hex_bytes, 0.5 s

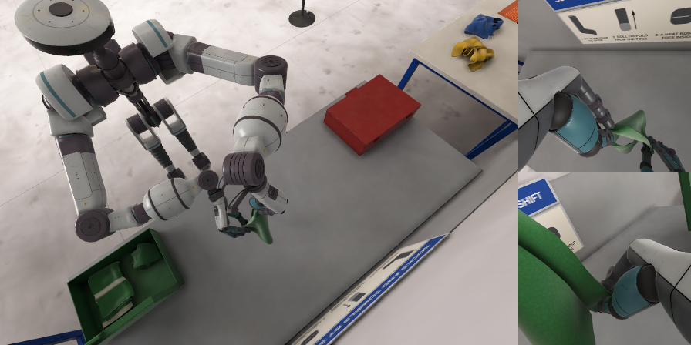R -126 1004 220, 74 62 -26, -33 1 -94, 0, tips 19 48 154, 31 63 155, 5 63 154. L -46 787 237, -33 94 7, -92 -34 19, 0, tips 20 -39 152, 30 -59 154, 5 -56 153. Base. Camera 1988, -6 90 42, 100 7 0

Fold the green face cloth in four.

8328937DC8A173A727FFF8008008008008008008008008007F27957F487D7DF8C0FFF800800800800800800800800800800800800
